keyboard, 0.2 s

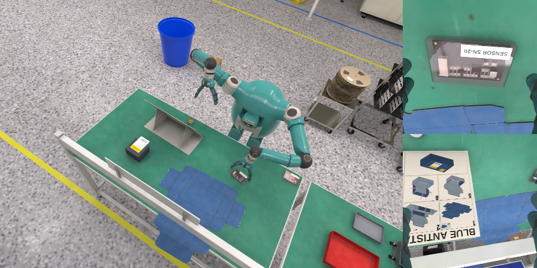R 144 1116 1088, -2 93 -37, 88 -16 -46, 126, tips 0 -76 146, 12 74 146, -12 74 147. L 414 1416 713, -16 98 -14, 74 3 -67, 126, tips 0 73 146, 12 -72 147, -12 -72 147. Base. Camera 1464, 8 81 58, 99 -10 0

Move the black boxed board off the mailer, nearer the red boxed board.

L> a4 f11 s3 x1
